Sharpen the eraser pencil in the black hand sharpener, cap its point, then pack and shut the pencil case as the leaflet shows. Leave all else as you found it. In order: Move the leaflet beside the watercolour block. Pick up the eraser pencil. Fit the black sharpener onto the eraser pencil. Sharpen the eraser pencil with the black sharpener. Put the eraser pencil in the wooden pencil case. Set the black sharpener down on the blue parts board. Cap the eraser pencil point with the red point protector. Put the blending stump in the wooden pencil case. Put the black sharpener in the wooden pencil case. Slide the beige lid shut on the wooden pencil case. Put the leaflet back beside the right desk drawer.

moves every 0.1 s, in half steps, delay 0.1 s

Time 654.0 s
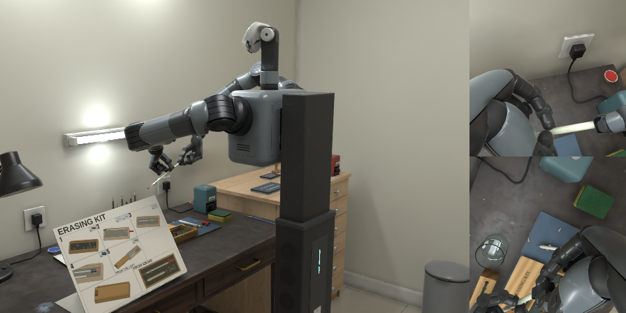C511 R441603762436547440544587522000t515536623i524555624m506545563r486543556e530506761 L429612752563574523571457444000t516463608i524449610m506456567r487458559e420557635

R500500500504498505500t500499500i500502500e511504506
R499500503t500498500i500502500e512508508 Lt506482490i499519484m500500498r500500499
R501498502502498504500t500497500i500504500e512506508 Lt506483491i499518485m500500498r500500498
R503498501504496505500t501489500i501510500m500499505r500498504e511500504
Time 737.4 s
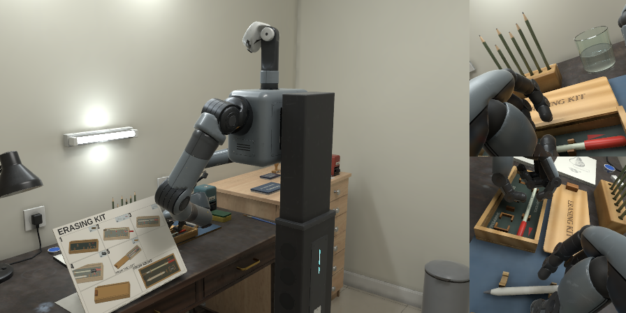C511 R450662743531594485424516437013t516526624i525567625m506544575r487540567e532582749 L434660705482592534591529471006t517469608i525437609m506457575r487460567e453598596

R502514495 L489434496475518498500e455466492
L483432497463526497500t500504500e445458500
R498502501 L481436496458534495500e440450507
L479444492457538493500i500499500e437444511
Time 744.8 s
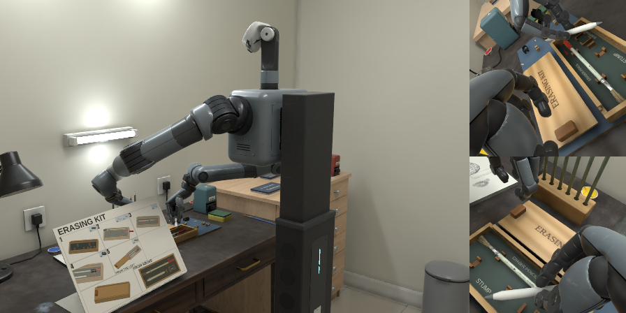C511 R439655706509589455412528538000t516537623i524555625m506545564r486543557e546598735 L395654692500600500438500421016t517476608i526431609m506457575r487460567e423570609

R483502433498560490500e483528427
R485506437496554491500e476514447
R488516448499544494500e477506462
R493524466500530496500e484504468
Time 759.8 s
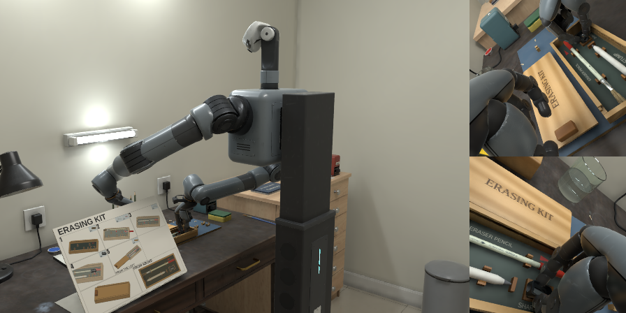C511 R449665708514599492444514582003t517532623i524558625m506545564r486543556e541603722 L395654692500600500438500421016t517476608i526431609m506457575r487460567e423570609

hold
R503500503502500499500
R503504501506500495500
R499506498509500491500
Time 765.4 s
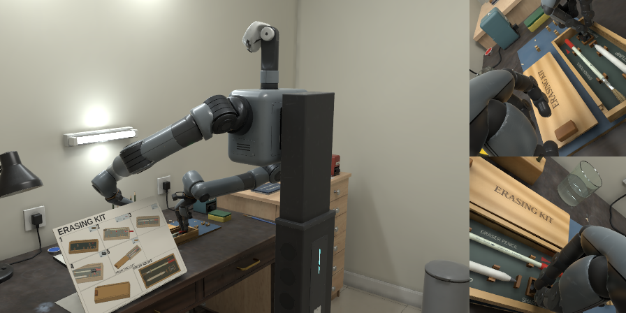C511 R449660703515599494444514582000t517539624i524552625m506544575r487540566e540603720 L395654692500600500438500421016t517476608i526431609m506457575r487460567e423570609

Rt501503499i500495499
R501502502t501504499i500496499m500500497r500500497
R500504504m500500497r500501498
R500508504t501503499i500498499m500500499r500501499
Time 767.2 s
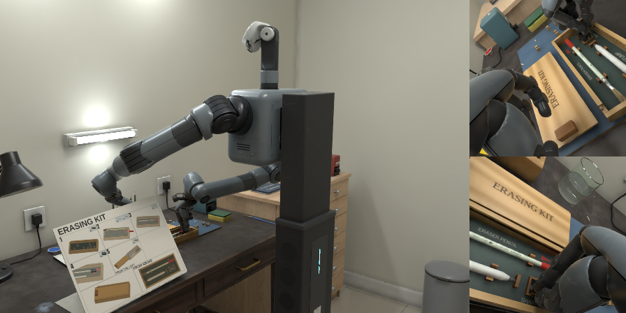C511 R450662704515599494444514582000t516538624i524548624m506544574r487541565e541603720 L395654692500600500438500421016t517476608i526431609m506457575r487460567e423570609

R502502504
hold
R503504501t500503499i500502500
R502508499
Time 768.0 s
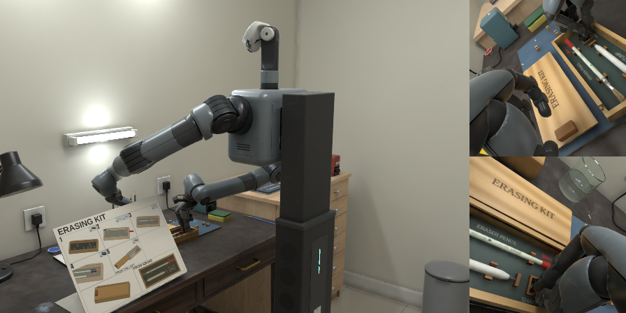C511 R450663705515599494444514582000t515538624i524548624m506544574r487541565e541603720 L395654692500600500438500421016t517476608i526431609m506457575r487460567e423570609

Rt501504499i500501500
hold
Rr500500499
Rt501503499i500502500
hold
hold
Rt501504499
Ri500501500m500500499
hold
hold
Rt501503499i500502500
hold
hold
Rt501504499
hold
Rr500500499
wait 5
Rt500503499
hold
hold
Rt501503499
Rm500500499
hold
hold
Rt501504499
Rr500500499
Rm500500499
hold
Rt501503499
hold
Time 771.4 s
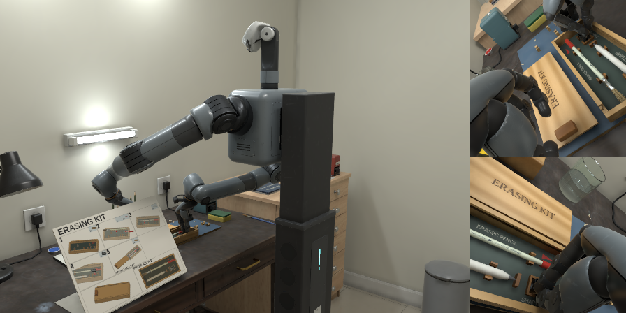C511 R450663705515599494444514582000t515538623i524548624m506544570r487541562e541603720 L395654692500600500438500421016t517476608i526431609m506457575r487460567e423570609

Lt500501501i500499502m500500501
Lt500507508i501490510m500498513
Rt501504499 Lt499520515i502476515m500487533
Lt500527513i503469510m500458544
Lt500528505i502477503m500445533
Lm500453513
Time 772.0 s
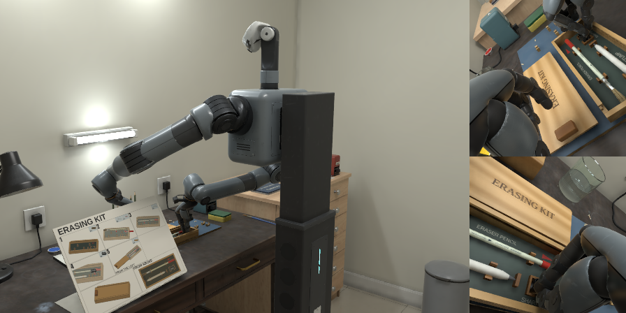C511 R450663705515599494444514582000t515538623i524548624m506544570r487541562e541603720 L395654692500600500438500421056t516495623i528405625m506441611r487460567e423570609

Li500497499m500474501
Rt501503499
Lm500497500
Ri500502500 Li500499500
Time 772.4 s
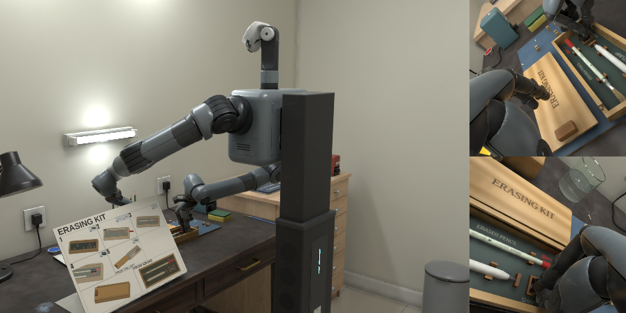C511 R450663705515599494444514582000t515538623i524548624m506544570r487541562e541603720 L395654692500600500438500421096t517512622i529395623m506394624r487460567e423570609

R500494500 Lt500489501i499510501m500507500
R500484500m500500499r500500499 Lt500483501i498516501m500512500
R501470502501498502500 Lt500484501i499514500m500512500
R503458503501494502500 Lt500487500i499511500m500512500
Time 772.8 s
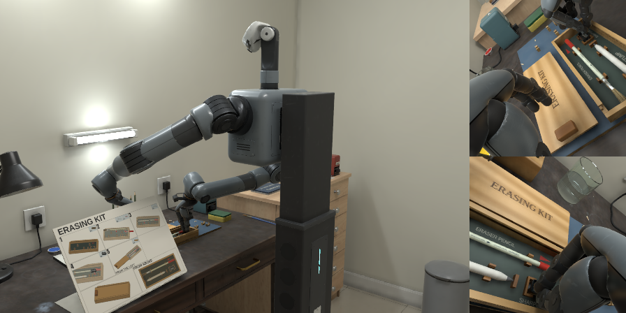C511 R450661705515599494444514582000t515538623i524548624m506544569r487541562e541603720 L395654692500600500438500421078t517499623i528408625m506402624r487460567e423570609

R505462506501480506500 Lt500487500i499512500m500512500
R507482515501462513500 Lt500487500i499513500m500512500
R510498522501452517500e553482564 L503500501t500489500i499512500m500512500
R511504524500448520500e557476569 L505504502t500491500i499506500m500512500
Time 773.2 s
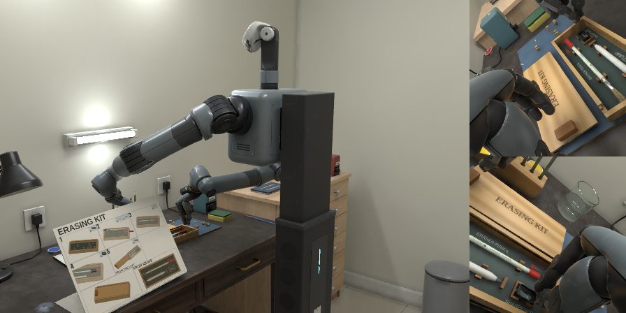C511 R451655707509600497428509569000t515538623i524548624m506544569r487541561e546602726 L395654692500600500438500421047t517484623i526422624m506417624r487460567e423570609

R510504522498446521500e556470567 L511508504t500499500i500504500m500511500
R510504522498446521500 L513512505t500498500i500503500m500505500
R510504522498446521500 L513514505t500501500i500501500m500499500
R510504522500446520500i500502500 L512514503500502500500t501490498i500505499m500503498r500500499
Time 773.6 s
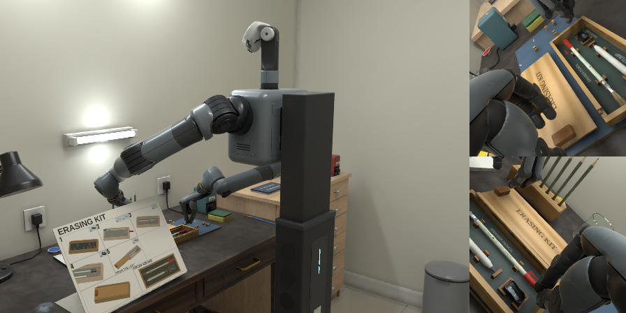C511 R453656712496600498406497535000t515538623i524548624m506544569r487541561e558596740 L398656693500600500438500421034t517479624i526429624m506429625r487460567e424570609

R511504524500446520500 L509514505t500499500i500501500m500502500r500500501
R511504524498446521500i500502500 L505516502t500494499i500503500m500503500r500500499
R509506525497446519500i500502500 L502514499t501486497i499507499m500507499r500500497
R509506525497446519500i500502500 Lt500502501i500499501m500500501r500500501
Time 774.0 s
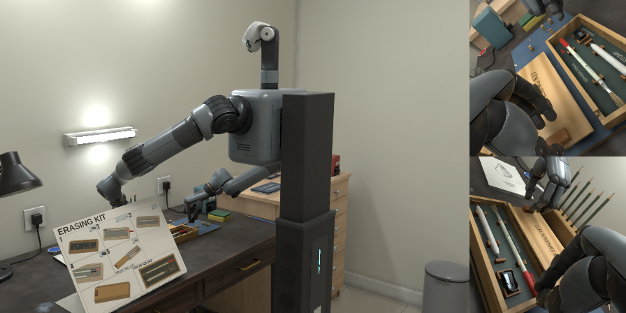C511 R455657717483598493402483495000t515538623i524548624m506544569r487541561e565587751 L399659694500600500438500422025t517473623i525432624m506431624r487460566e425572611

R509504525498444521500i500502500 Li500497501r500500502
R509504525498444521500i500502500 Lm500496501r500500502
R508504523499452518500i500502500
R504504520499464512500i500502500 Lt500501500
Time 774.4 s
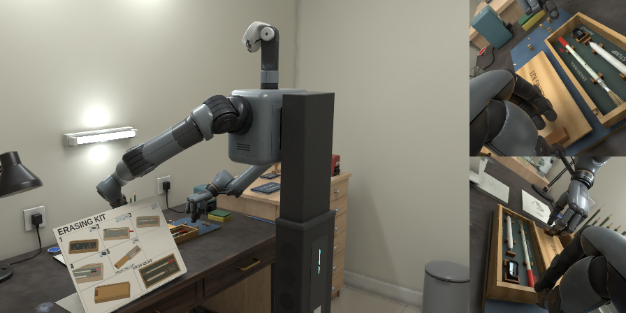C511 R456658721474595484415469456000t515538623i524548624m506544569r487541561e562575760 L399660694500600500438500422029t517476624i526431625m506430625r487460567e425573611

R503502512499476507500i500502500 L500500500
R502500505i500502500
Ri500502500
R500500500i500502500
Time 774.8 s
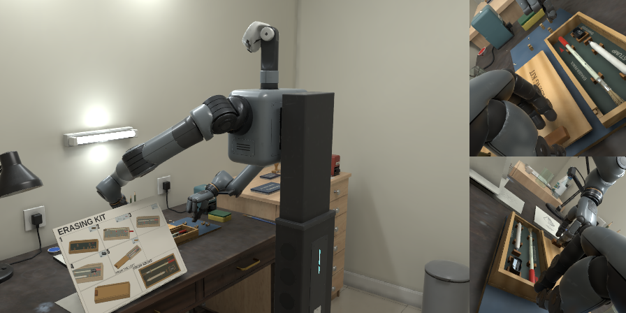C511 R457658723472594480424465445000t515538623i524548624m506544569r487541561e557570763 L399660694500600500438500422030t517476624i526430625m506430625r487460567e425573611

Ri500502500
Ri500502500
Ri500502500
R498500501i500502500
Ri500502500
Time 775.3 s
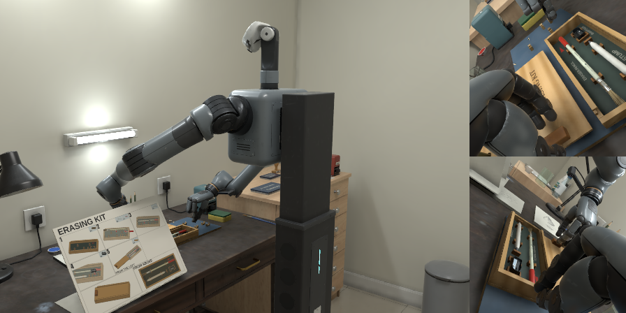C511 R457658723472594480424465445000t515538623i524548624m506544569r487541561e557570763 L399660694500600500438500422030t517476624i526430625m506430625r487460567e425573611

Ri500502500
Ri500502500
Ri500502500
Ri500502500
Ri500502500
Rt500503499i500502500
Ri500502500
Ri500502500
Rt501503499i500502500
Ri500502500 L500504500
R499500498i500502500 L500508500
Ri500502500 L502506499
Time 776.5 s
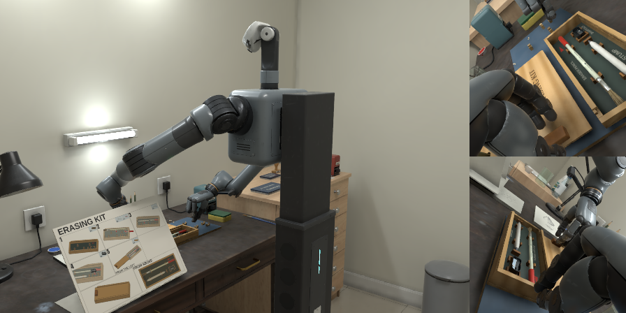C511 R457658724472594480424465445000t514538623i524548624m506544569r487541561e556570763 L399661694500600500438500422030t517476624i526430625m506430625r487460567e425573611

R500500500i500502500
Ri500502500
Ri500502500
Ri500502500
Ri500502500 L500504500
Ri500502500 L500508500
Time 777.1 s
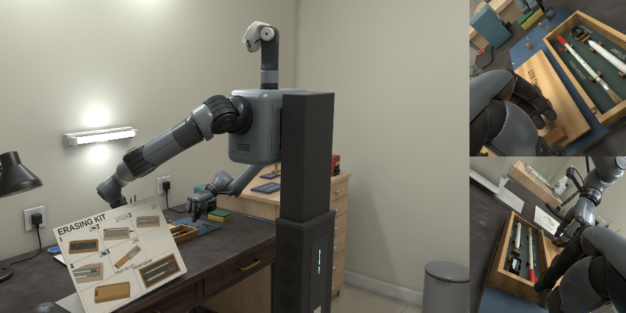C511 R457658723472594480424465445000t514538623i524548624m506544569r487541561e556571763 L399661694500600500438500422030t517476624i526430625m506430625r487460567e425573611

Ri500502500 L500510500
Ri500502500 L500510500
Ri500502500 L500512500
Ri500502500 L500512500
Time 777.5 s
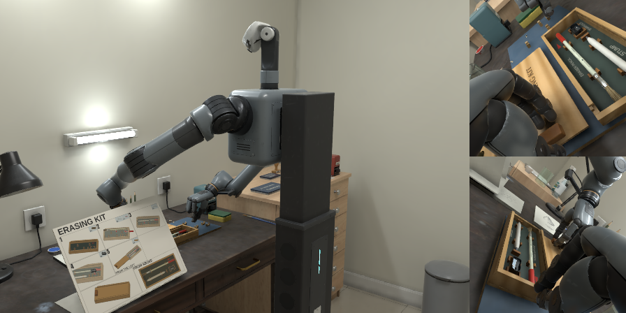C511 R456658723472594480424465445000t514538623i524548624m506544569r487541561e556570763 L399663694500600500438500422030t517476624i526430625m506430625r487460567e426574613

Ri500502500 L500500500
Ri500502500 Li500499500
Ri500502500
Ri500502500
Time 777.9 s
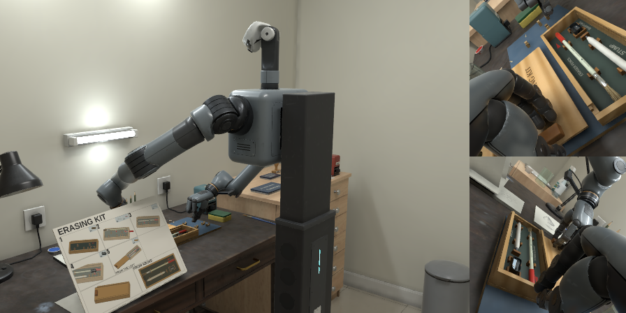C511 R457658723472594480424465445000t514538623i524548624m506544569r487541561e556571763 L399664694500600500438500422029t517476624i526431625m506430625r487460567e426574613

Ri500502500
Ri500502500
Ri500502500
Ri500502500 Li500499500
Ri500502500 Lt500498500i500502500m500502500
Ri500502500 L499498498t500494500i500505500m500505500
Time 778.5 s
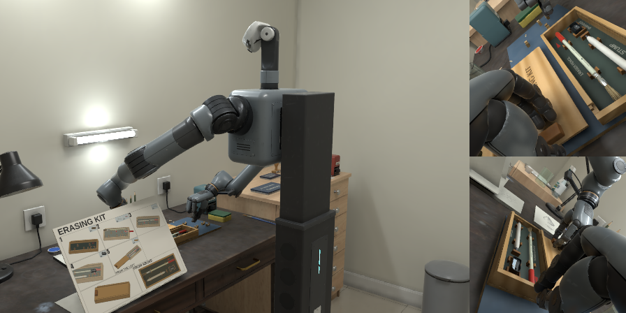C511 R456658723472594480424465445000t514538623i524548624m506544569r487541561e556570763 L399664694500600500438500422030t517476624i526430625m506430625r487460567e426574613

Ri500502500 Lm500505500
Ri500502500 L500500500t500495500i499505500m500505500
Ri500502500 Lt500496500i500505500m500505500
Ri500502500 Lt500496500i499505500m500505500
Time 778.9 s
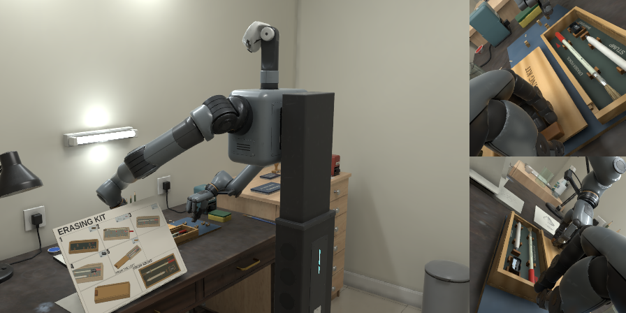C511 R456658723472594480424465445000t514538623i524548624m506544569r487541561e556570763 L399664693500600500438500422019t517470624i525435625m506435625r487460567e426574613

Ri500502500 Lt500495500i499506500m500505500
Ri500502500 Lt500496499i500502499m500502499
Ri500502500 Lt502481493i499509496m500508495r500500498
Ri500502500 Lt504468485i499515493m500515492r500500497
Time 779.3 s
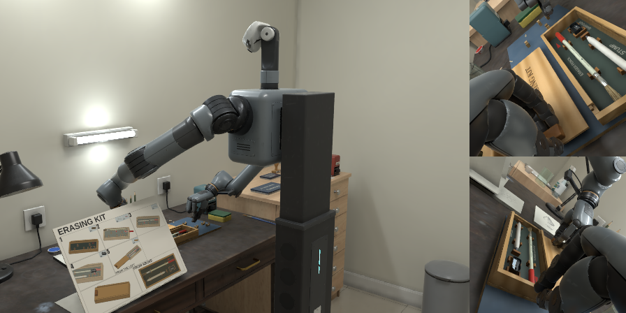C511 R457658723472594480424465445000t514538623i524548624m506544569r487541561e556570763 L399664694500600500438500422013t517468624i525439625m506439625r487460567e426574613

Ri500502500 Lt505463481i498519492m500518491r500500497
Ri500502500 Lr500500497
Ri500502500 Li498520492r500500497
Ri500502500 Lm500518491r500500497
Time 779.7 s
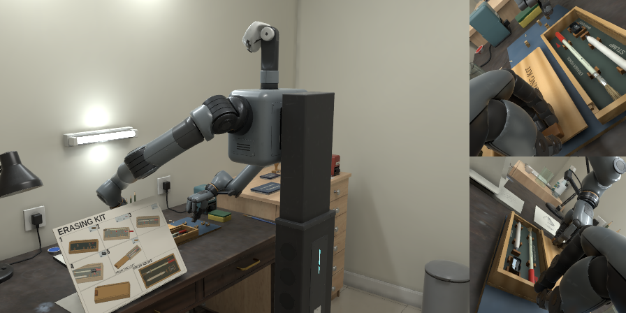C511 R456658723472594480424465445000t514538623i524548624m506544569r487541561e556570763 L399664694500600500438500422010t516465623i525439624m506439624r487460563e426574613

Ri500502500 Lr500500497
Ri500502500
R503506501i500502500 L500494500r500499497
R503514501i500502500 L500486500
